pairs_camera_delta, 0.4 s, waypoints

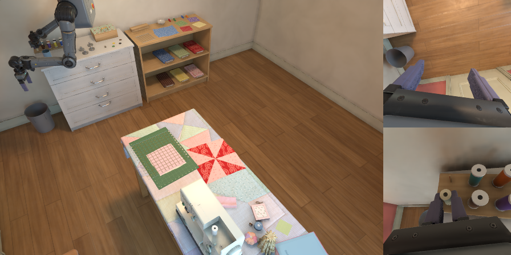R -1511 -784 2509, -44 10 89, 78 -45 44, 21. L -1272 -326 2010, 0 70 71, 16 71 -69, 94. Base. Camera 1395, 0 -70 -71

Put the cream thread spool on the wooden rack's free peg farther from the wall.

R: position x=+0 y=+0 z=+0 grip=+17 | L: position x=+0 y=+0 z=+0 | base forward=+0 left=+0 turn_left=+0.0
